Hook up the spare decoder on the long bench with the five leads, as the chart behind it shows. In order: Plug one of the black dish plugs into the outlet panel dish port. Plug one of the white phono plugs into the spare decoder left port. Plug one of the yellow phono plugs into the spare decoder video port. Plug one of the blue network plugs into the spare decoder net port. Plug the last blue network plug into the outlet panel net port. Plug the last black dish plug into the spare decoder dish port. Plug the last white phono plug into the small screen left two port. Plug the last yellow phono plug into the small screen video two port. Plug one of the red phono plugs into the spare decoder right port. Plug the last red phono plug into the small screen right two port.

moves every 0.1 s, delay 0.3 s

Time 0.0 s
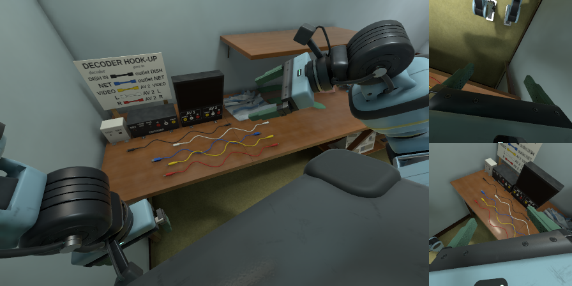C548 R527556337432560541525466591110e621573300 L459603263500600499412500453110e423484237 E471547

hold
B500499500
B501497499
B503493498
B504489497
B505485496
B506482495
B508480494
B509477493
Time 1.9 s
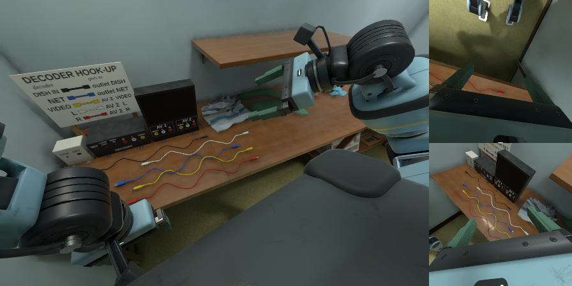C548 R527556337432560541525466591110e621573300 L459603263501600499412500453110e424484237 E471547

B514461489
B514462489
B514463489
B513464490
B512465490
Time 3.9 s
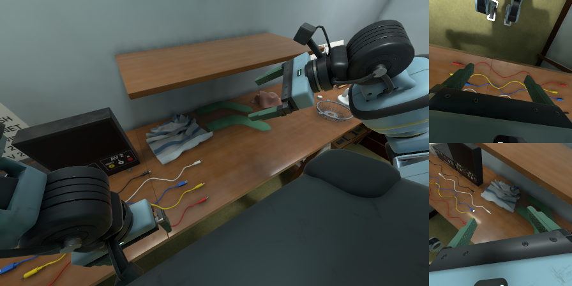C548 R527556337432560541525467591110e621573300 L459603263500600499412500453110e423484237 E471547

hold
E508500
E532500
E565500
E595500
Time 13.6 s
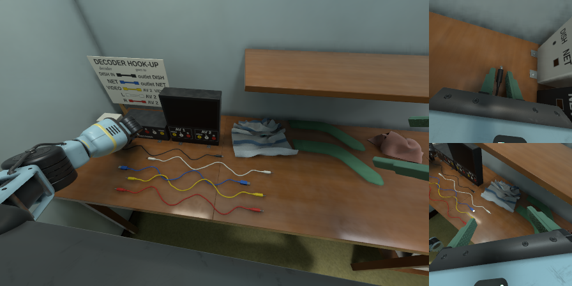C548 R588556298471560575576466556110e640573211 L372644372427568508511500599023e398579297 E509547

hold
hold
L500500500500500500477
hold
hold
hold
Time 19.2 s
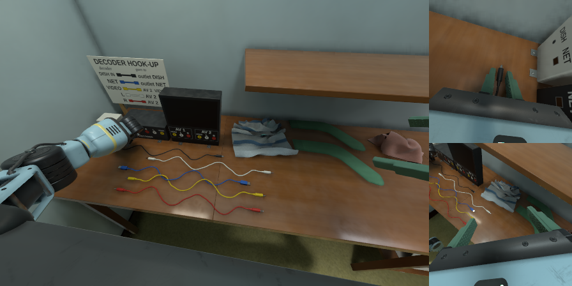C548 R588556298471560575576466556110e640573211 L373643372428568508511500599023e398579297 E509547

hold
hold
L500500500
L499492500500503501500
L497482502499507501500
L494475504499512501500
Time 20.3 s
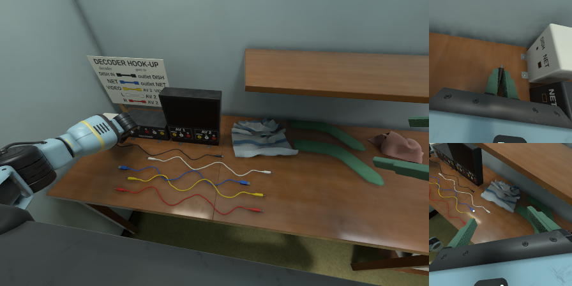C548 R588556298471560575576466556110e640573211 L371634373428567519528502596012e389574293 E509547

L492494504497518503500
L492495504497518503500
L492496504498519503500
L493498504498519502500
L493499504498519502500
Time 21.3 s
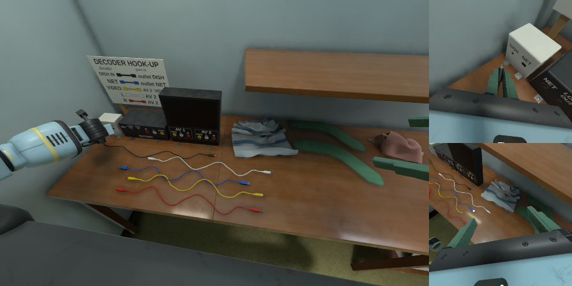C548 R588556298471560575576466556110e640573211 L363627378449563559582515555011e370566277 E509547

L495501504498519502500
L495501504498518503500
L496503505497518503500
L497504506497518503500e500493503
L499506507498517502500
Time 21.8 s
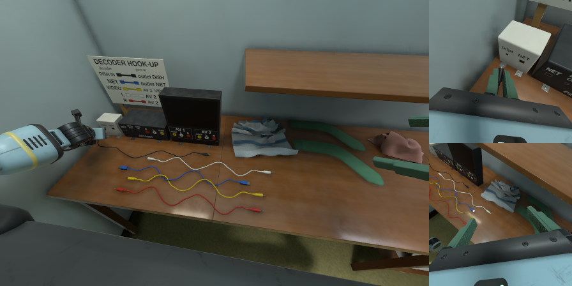C548 R588556298471560575576466556110e640573211 L360627380469563571595522522011e365563271 E509547

L500506508498514502500
L501507507499510502500
L502506507499507501500
hold
L500500501500501501500
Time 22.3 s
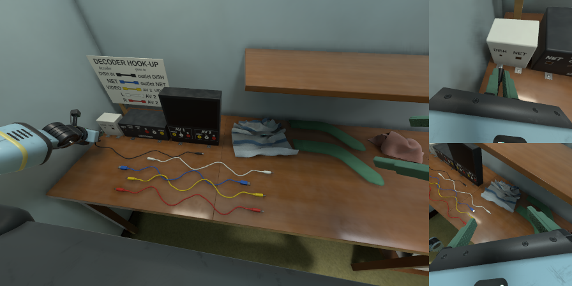C548 R588555297471560575576466556110e640573211 L359629383489565575596527491011e366561272 E509547

hold
hold
hold
hold
L497501505500500499500
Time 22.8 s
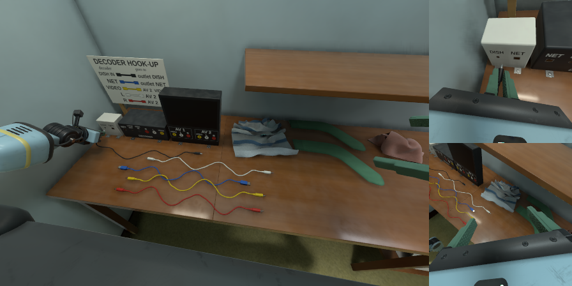C548 R588555297471560575576466556110e640573211 L359631385492565575595528485011e367561275 E509547

L494500509500499499500
L495500510
L496500507500499500500
L497500504
hold
L500500500
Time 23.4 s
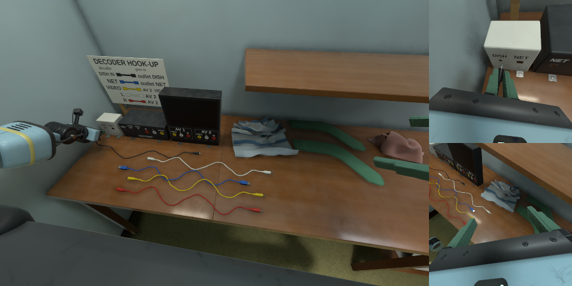C548 R588555297471560575576466556110e640573211 L358631388492566575595527486011e369562277 E509547

hold
hold
hold
hold
hold
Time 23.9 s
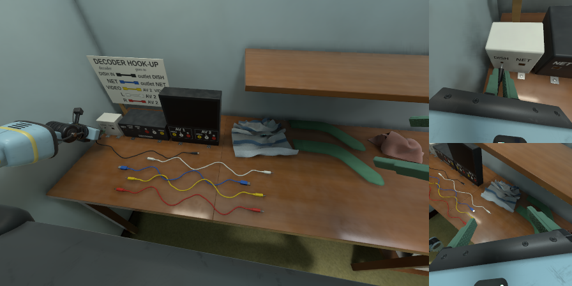C548 R588555297471560575576466556110e640573211 L357631389492566575595527486011e370562279 E509547

L500499502
L500499504501499500500
L500500505
L500500505500499500500
L501500505
L501500506
L502500508
L502499510
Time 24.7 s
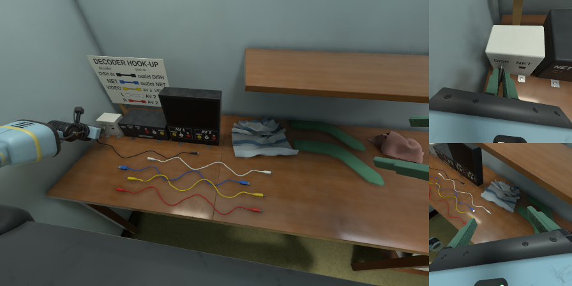C548 R588555297471560575576466556110e640573211 L357631391491565575595527488011e371563280 E509547

L503499512
L503498514
L504497515
L505495517
L500500500500500500500
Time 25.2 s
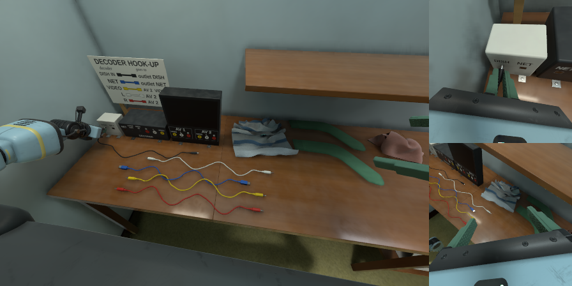C547 R588555297471560575576466556110e640573211 L357632392491567574595527487011e373564282 E509547

hold
hold
hold
hold
hold
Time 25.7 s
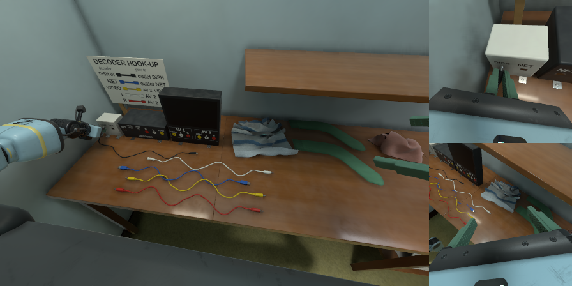C548 R588555297471560575576466556110e640573211 L356632392490568573595527487011e374564282 E509547

L500501498
L500500496
hold
hold
hold
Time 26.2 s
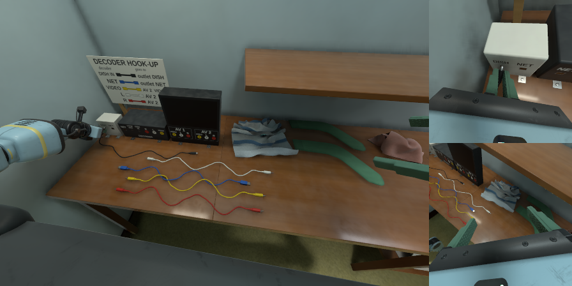C548 R588555297471560575576466556110e640573211 L357633392491568573595527487011e374564282 E509547

hold
hold
L499500499
L498500499
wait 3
L500499492500498500500
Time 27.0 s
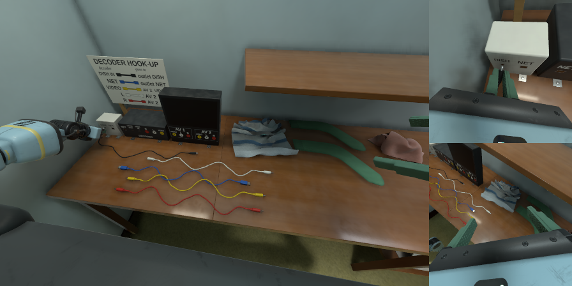C548 R588555297471560575576466556110e640573211 L356632391491568573595527487011e373564281 E509547

L501498483501496499500
L503499480501493497500
L506502481501490496500
L508502483501488495500
L509502483502486495500
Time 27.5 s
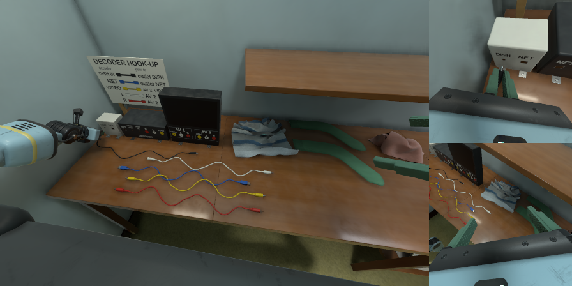C548 R588555297471560575576466556110e640573211 L356632386488567573596526492011e370562278 E509547

L510502483503484495500
L510503484503483494500
L510503484502483494500
L511504485502483494500
L511503485503483494500
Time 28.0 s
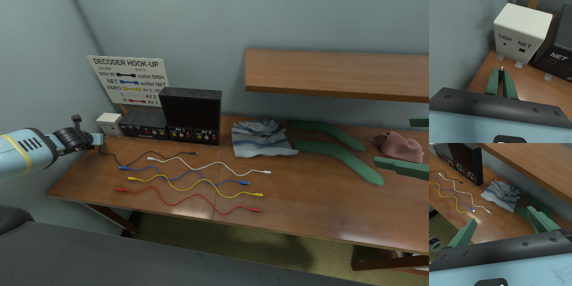C548 R588555297471560575576466556110e640573211 L361633377476567571597517517011e364562270 E509547

L511504484502484494500
L510503485502485495500
L509504487502487496500
L508503491501490497500
L506502493500493497500
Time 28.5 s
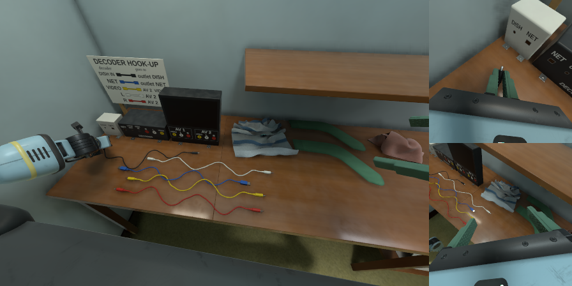C548 R588555297471560575576466556110e640573211 L367635368462567564588505547011e364563268 E509547

L504501496500495498500
L501501498
hold
hold
hold
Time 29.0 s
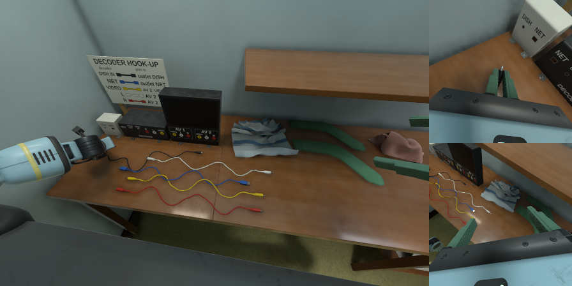C548 R588555297471560575576466556110e640573211 L370636364456568559580500559011e364565269 E509547

L500502500
L500504500
L500505500
L500505500
L500506500
L500506500
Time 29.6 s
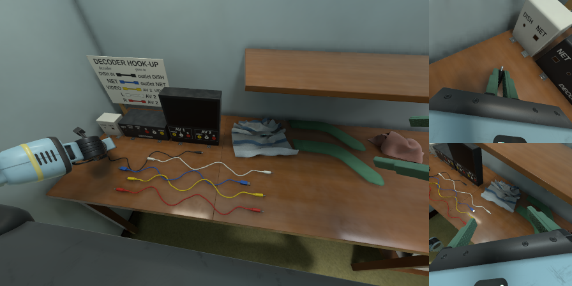C548 R588555297471560575576466556110e640573211 L370637364456568559580500560011e365565269 E509547

L500506500
L500506500
L501506500
L500499500
L500498499
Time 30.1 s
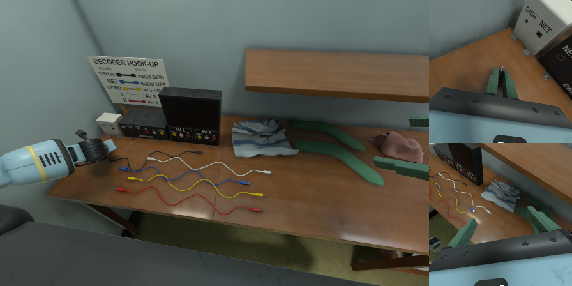C548 R588555297471560575576466556110e640573211 L370640364456568559580500560011e365566270 E509547

hold
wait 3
L500500500500500500521
hold
hold
L500500500
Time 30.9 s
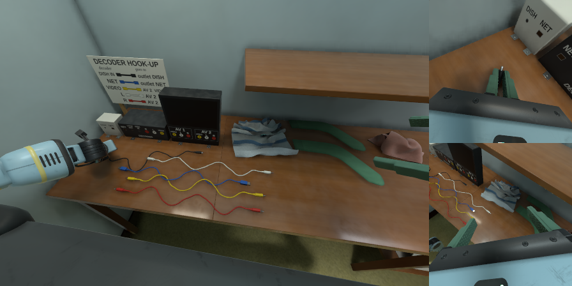C548 R588555297471560575576466556110e640573211 L370640364456568559580500560011e365566270 E509547

L500499500
L501492499
L502486498
L502486497
L501489497
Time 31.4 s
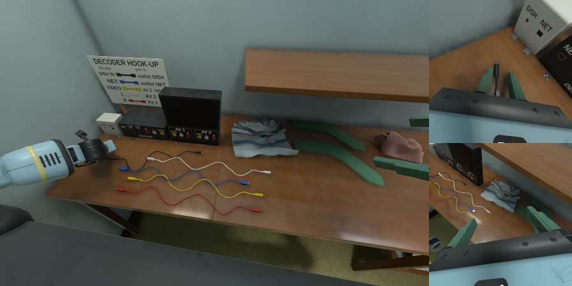C548 R588555297471560575576466556110e640573211 L370640364456568559580500559032e365566270 E509547

L501494499
hold
hold
hold
hold
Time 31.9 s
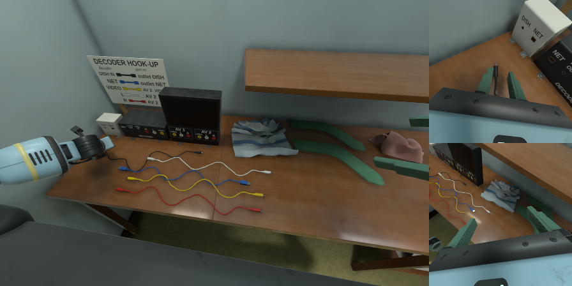C548 R588555297471560575576466556110e640573211 L370634363456568559580500559032e363564268 E509547

L501501501
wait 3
L496503502501496500491
L491506504501492500500
L489509505500490500500
L489511504500489500500
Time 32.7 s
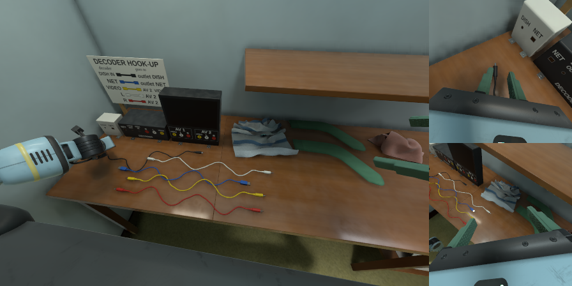C548 R588555297471560575576466556110e640573211 L371634363456568559580500559032e364564268 E509547

L493511503500492500500
L497508501
L499504500500499500500
hold
hold
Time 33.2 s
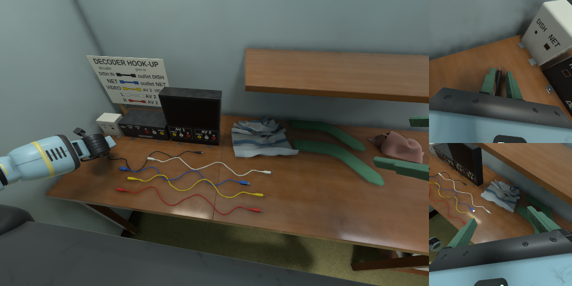C548 R588555297471560575576466556110e640573211 L366639365448568551570500572023e368568273 E509547

hold
L500501500
L500504500
L500506500
L500506500
L500505500
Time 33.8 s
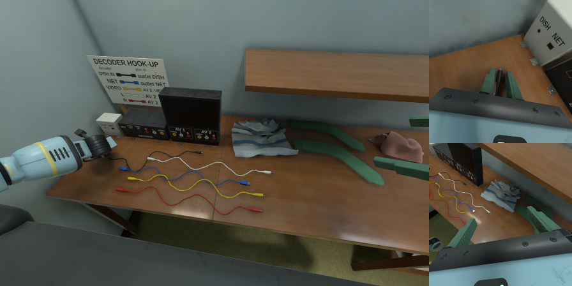C548 R588555297471560575576466556110e640573211 L366640365447568551569500572023e368569273 E509547

L500505500
L500506500
L500506500
L500500500
hold
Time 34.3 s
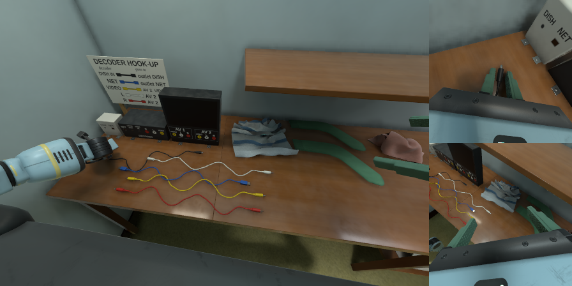C548 R588555297471560575576466556110e640573211 L366643365447568551569500572023e369570274 E509547

hold
hold
hold
hold
L499500500500500500477
hold
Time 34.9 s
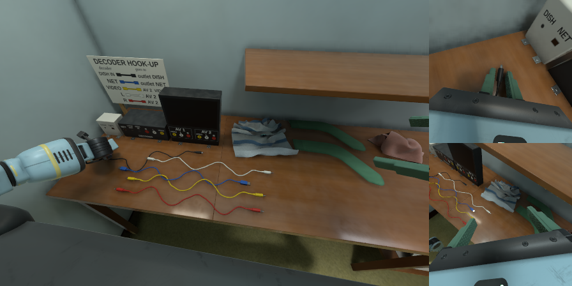C548 R588555297471560575576466556110e640573211 L366643365447568551569500572023e369570274 E509547

hold
hold
L500499500
L500490502500502500500
L499480504499505501500
L496473507498510502500
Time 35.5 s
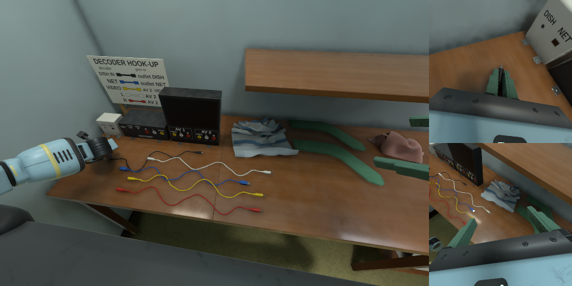C548 R588555297471560575576466556110e640573211 L365643365447568551569500572011e369570274 E509547

L494471509497514504500
L493476511497516504500
L492484512497517504500
L491491512497517504500
L492494512497517505500
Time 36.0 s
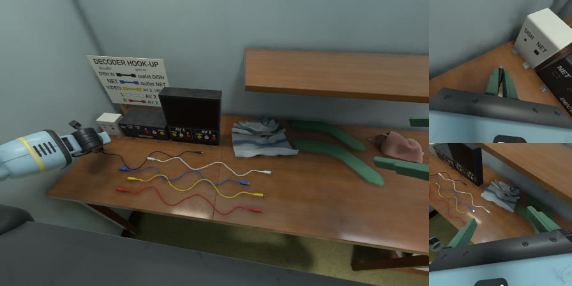C548 R588555297471560575576466556110e640573211 L364631369453568557580505560011e366565271 E509547

L492497512497518505500
L492499511497518504500
L492500511496517504500
L493500512496517505500
L494502513497518505500
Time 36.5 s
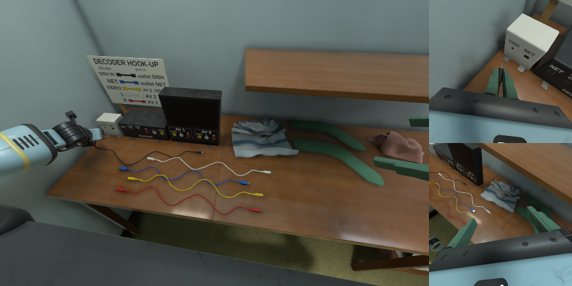C548 R588555297471560575576466556110e640573211 L359627375468568566594515530011e363562269 E509547

L494504514497518504500
L496505514497515504500e508499514
L498506514498512503500
L501507513499509502500
L501508510499506502500
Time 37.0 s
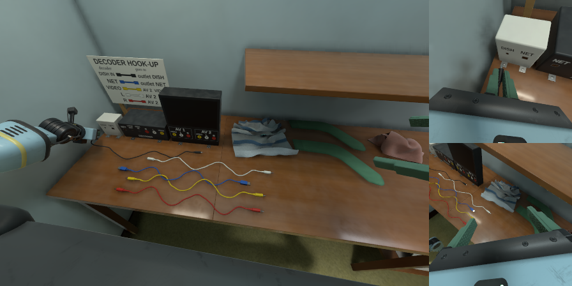C548 R588555297471560575576466556110e640573211 L356628382484570570597524498011e365562271 E509547

L501506506
L501502502500501501500
hold
hold
hold
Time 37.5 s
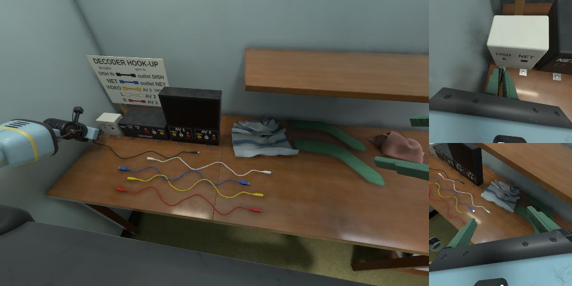C548 R588555297471560575576466556110e640572211 L356631387490571570595527486011e370564278 E509547

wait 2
L500499502
L501499504499501500500
L502499505
L502499504500501500500
L501499504
L500500504500501500500
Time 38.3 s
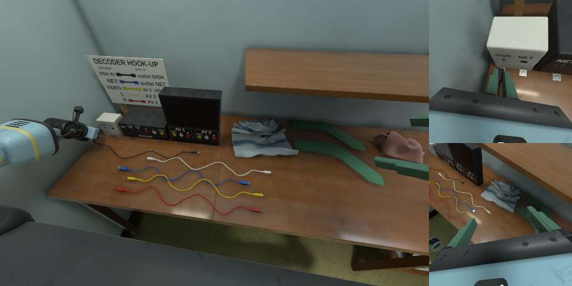C548 R588555297471560575576466556110e640572211 L356631388490571569595528485011e371564279 E509547

L501500505
L501500505
L501500506
L501500506
L501500507
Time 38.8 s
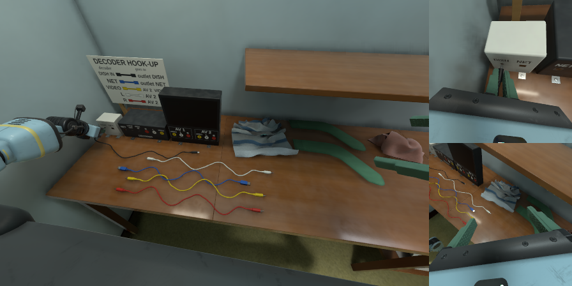C548 R588555297471560575576466556110e640572211 L357631391491571570595527483011e373565281 E509547

L502500508
L502500509
L502500511
L502500512
L502500511
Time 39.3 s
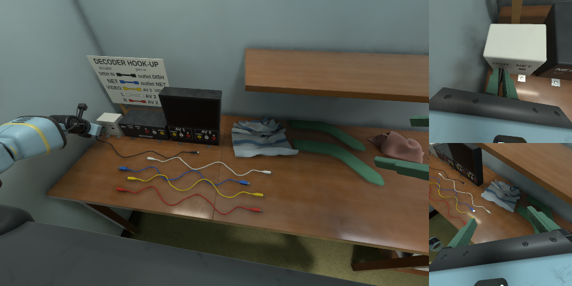C547 R588555297471560575576466556110e640573211 L357631393491572569595527483011e375566284 E509547

L500500501501500500500
hold
hold
hold
hold
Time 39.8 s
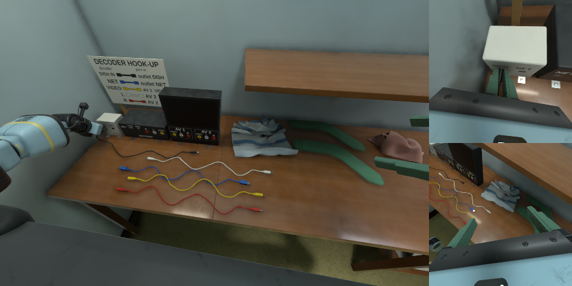C547 R588555297471560575576466556110e640573211 L357631394491572568595527483011e376566285 E509547

hold
L501500500
L501499499
L500499498
hold
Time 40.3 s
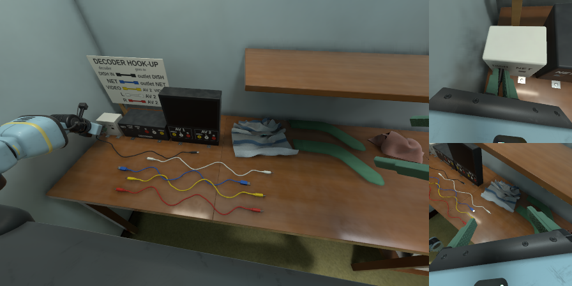C548 R588555297471560575576466556110e640572211 L357631393491572569595527483011e376566284 E509547

hold
L500499499
hold
L500499499
hold
L500500500
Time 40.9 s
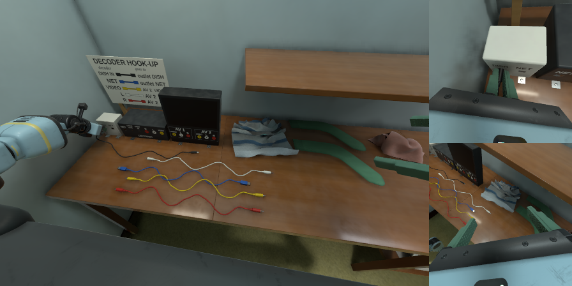C548 R588555297471560575576466556110e640572210 L357631393491572569595527484011e376566284 E509547

hold
hold
hold
L500500499500500500521
hold
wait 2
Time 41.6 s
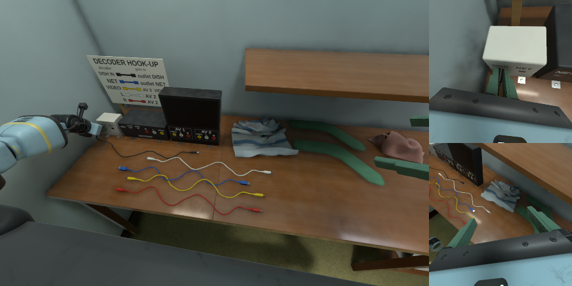C548 R588555297471560575576466556110e640572211 L357631393491572569595527483011e376566284 E509547

L500498500
L499492496
L498484492
L498478489
L499476489
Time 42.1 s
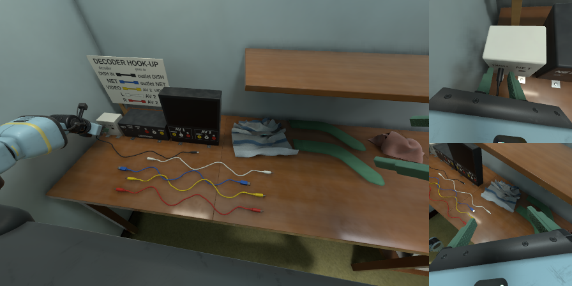C548 R588555297471560575576466556110e640572211 L357631393491572569595527483032e375566284 E509547

L499479491
L499484494
L500492496
hold
L500500500
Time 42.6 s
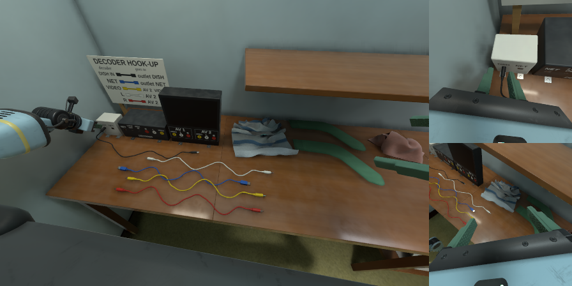C548 R588555297471560575576466556110e640573211 L356620388491572569595528484032e368559277 E509547

hold
hold
B499496500
B498490500
B496483500
B495477500
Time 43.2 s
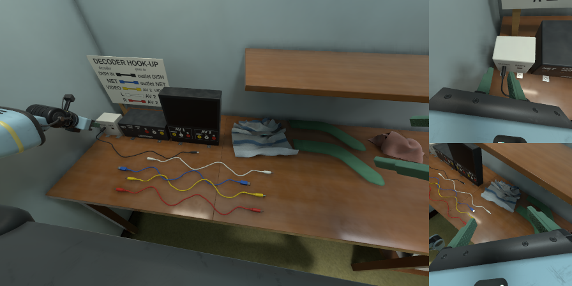C548 R588555297471560575576466556110e640572211 L356618387491572569595527483032e367558275 E509547

B493471500
B493468500
B492467500
B492466501
B492467501
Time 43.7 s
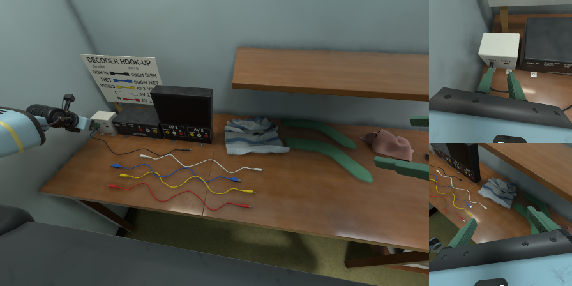C548 R588555297471560575576466556110e638572211 L356618387491572569595527483032e365558276 E509547

B493469500
B494473500
B495477500
B496483500
B498490500
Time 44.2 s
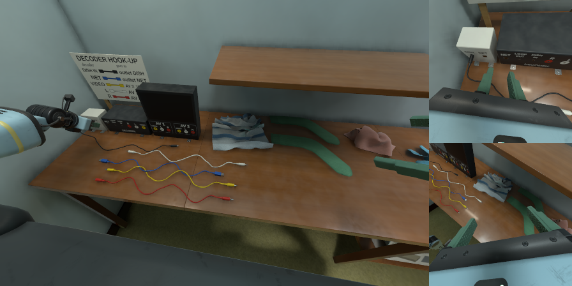C548 R588555297471560575576466556110e638572211 L356618387491572569595527483032e365558276 E509547

hold
hold
hold
hold
hold
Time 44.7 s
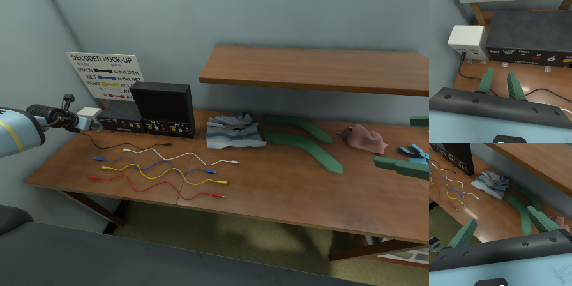C548 R588555297471560575576466556110e640573211 L356618387491572569595528484032e367558275 E509547

hold
hold
L500500500500499500500
L504500499501496499500
L508501497502492499500
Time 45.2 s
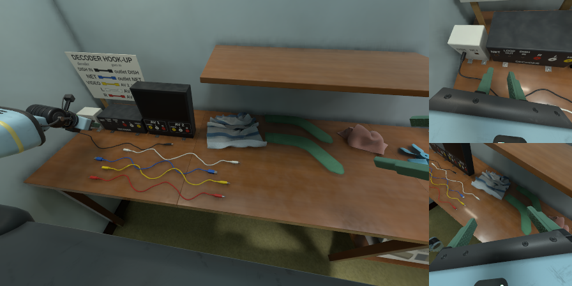C548 R588555297471560575576466556110e640572211 L356618387491572569595527483032e367558275 E509547

L512503495502487499500
L515503493502483498500
L517503493503482497500
L517503493503482497500
L517503493503482498500
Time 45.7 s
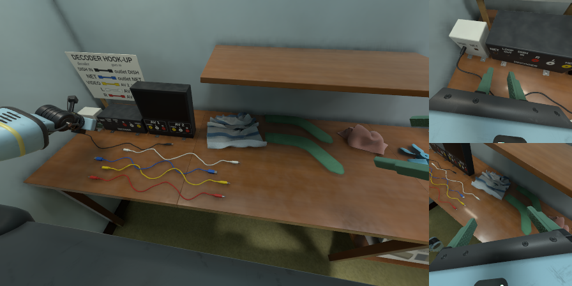C548 R588555297471560575576466556110e640572211 L360619385482571569597526498032e366558274 E509547

L517503493503481498500
L517503493503481497500
L517503493503482497500
L516503492503482498500
L517503492503482498500
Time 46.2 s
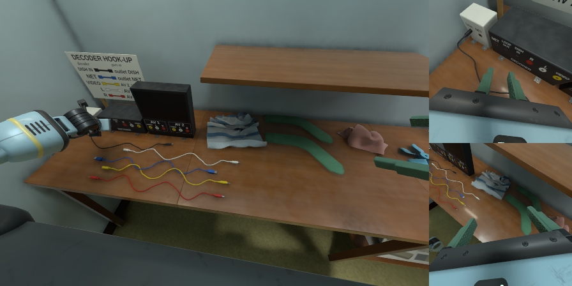C548 R588555297471560575576466556110e640572211 L369620381463568563592521533032e368560276 E509547

L518504492503482498500e513504515
L518504491503482498500
L518503491503482498500
L518504491503482497500
L517505492502482497500
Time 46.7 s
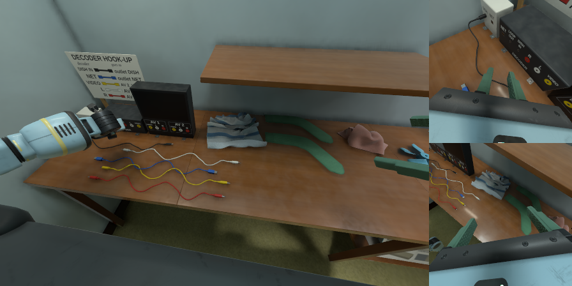C548 R588555297471560575576466556110e640572211 L379622377446567551577514563032e373563282 E509547

L517506492502482498500
L518507491503482498500
L518508490503482498500
L517509491502482498500
L516512492502483498500
